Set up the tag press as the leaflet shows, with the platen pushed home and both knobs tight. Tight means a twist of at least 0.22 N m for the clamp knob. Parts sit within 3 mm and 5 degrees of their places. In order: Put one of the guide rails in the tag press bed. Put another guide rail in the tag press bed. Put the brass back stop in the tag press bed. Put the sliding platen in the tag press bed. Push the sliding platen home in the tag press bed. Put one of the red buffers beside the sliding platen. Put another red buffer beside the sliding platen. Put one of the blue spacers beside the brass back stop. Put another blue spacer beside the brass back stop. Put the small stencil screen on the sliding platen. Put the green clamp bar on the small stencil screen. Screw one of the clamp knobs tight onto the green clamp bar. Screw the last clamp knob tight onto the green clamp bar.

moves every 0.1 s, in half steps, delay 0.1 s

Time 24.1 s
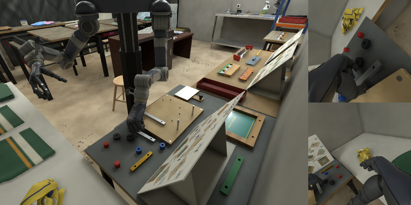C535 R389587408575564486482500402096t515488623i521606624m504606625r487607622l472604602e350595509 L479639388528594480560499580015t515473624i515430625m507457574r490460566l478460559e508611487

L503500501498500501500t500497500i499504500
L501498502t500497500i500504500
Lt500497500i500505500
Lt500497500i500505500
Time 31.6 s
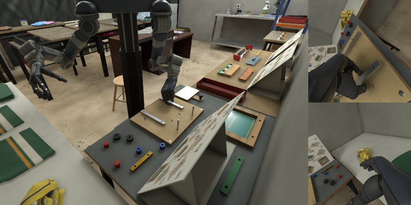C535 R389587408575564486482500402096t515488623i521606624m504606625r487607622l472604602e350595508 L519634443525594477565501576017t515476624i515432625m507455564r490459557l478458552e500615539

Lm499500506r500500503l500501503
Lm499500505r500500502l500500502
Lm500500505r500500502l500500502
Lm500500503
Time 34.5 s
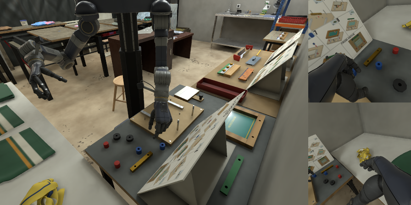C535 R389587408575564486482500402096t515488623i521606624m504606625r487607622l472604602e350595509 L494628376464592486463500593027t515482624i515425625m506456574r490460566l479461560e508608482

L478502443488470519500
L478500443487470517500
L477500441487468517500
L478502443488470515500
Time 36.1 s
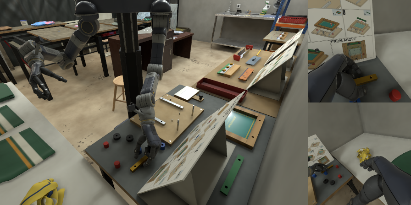C535 R389587408575564486482500402096t515488623i521606624m504606625r487607622l472604602e350595509 L483638350456577453427500569021t515478624i515428625m506456574r490460566l479461560e498599470

Lt500497500i500504500
Lt500497500i500505500
Lt500497500i500505500
Lt500497500i500505500
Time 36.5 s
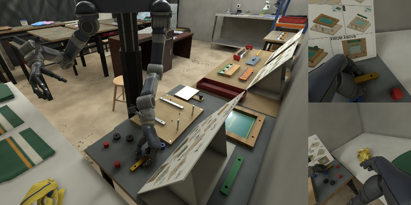C535 R389587408575564486482500402096t515488623i521606624m504606625r487607622l472604602e350595509 L483639350455577454427499569015t515475624i515433625m506456574r490460566l479461560e499599470

Lt500497500i500505500
Lt500497500i501505500
Lt500497500i501505500
Lt500496500i501506500
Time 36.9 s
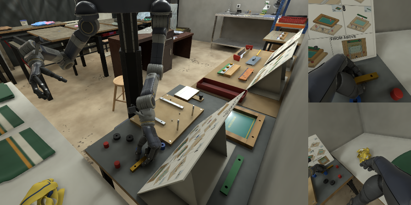C535 R389587408575564486482500402096t515488623i521606624m504606625r487607622l472604602e350595509 L483639350456577454427499569009t515471624i516439626m506456574r490460566l479461560e499599470

Lt500496500i500500499
Lt500496500
Lt500494498i501509497r500500499l500500499
Lt502483494i504522493m500500497r500500497l500500498
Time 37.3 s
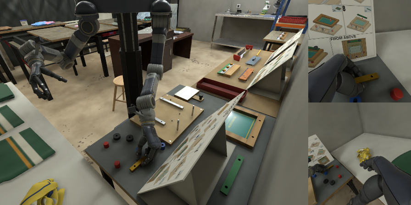C535 R389587408575564486482500402096t515488623i521606624m504606625r487607622l472604602e350595509 L483639350455577454427499569006t515469624i516440625m506456574r490460566l479461560e499599470

Lt503472488i506532485l501500497
Lt504469486i505532483m500500497r500500497
Lt504467485i502531483m500500497r500500497l501499497
Lm500500497
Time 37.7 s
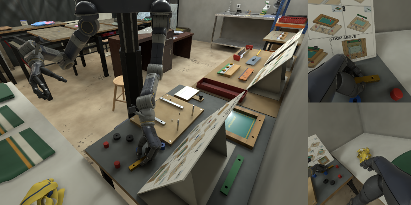C535 R389587408575564486482500402096t515488623i521606624m504606625r487607622l472604602e350595509 L483639350455577454427499569003t514468624i517444625m506456571r491460563l480461557e499599470

Lt506468486m500500497r500500497l500500498
Lm500500497r499500497l500500498
hold
Lm500500497r500499497l500499498
L504500502
Lt507469486m500500497r500499498l500499498
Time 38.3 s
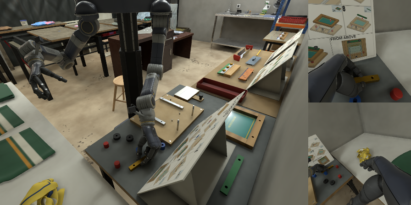C535 R389587408575564486482500402096t515488623i521606624m504606625r487607622l472604602e350595509 L483639350455577454427499569003t514467624i517443625m506456566r490459558l479460553e499599470

hold
hold
L504478502m500499499r500499499l500499499
L503454505
L506430520
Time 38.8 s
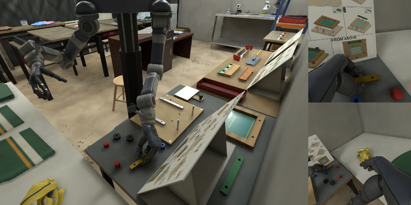C535 R389587408575564486482500402096t515488623i521606624m504606625r487607622l472604602e350595509 L484637350456577454427499569003t515468624i517443625m506455563r490458556l478459551e499599470

L510426543r499499499
L520448570500498500500
L530480592
L537500600500498500500
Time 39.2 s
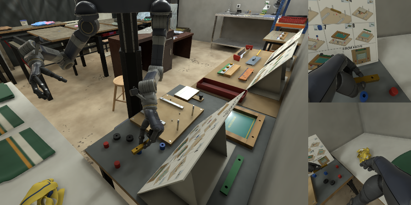C535 R389587408575564486482500402096t515488623i521606624m504606625r487607622l472604602e350595509 L487625361456577453426499568003t515468624i517443625m506455563r490458556l478458551e499605477

L543504598
L548504595
L552504595500498500500
L559504590
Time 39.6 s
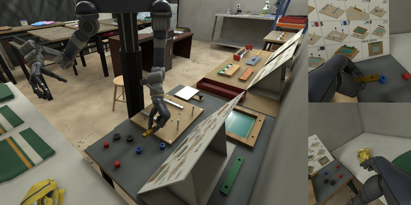C535 R389587408575564486482500402096t515488623i521606624m504606625r487607622l472604602e350595509 L496626382457577453426500567003t515468624i517443625m506455563r490457556l478458551e504614496

L564504587500498500500
L570504581
L574504576500498500500
L577504570
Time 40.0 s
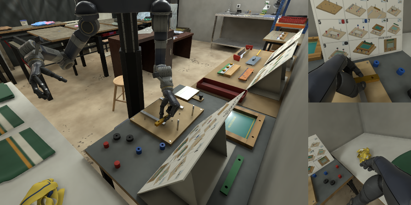C535 R389587408575564486482500402096t515488623i521606624m504606625r487607622l472604602e350595509 L510627400458577452425500566003t515468624i517443625m506455563r490457556l478458551e507618514

L574504562500498500500t507468485
L554510544
L532514525
L515510512
